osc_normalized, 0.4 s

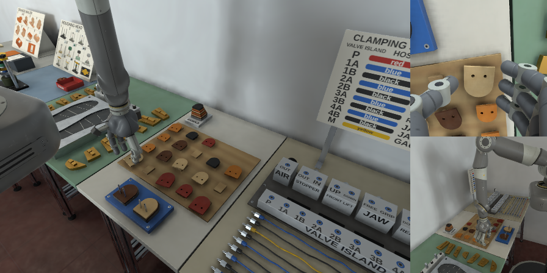R 456 98 858, 1 1 -100, 39 92 2, 60, tips 0 -43 176, 30 40 178, 0 41 178, -30 40 178. Base. Camera -42 -445 1451, 72 35 -60, 44 -90 1

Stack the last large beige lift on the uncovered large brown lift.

[0.001, 0.004, -0.068, 0.000, 0.000, 0.000, 0.20, 0.000, 0.000, 0.000, 0.000, 0.000, 0.000, 0.000, 0.000, 0.000, 0.000, 0.000, 0.000, 0.000, 0.000, 0.000]
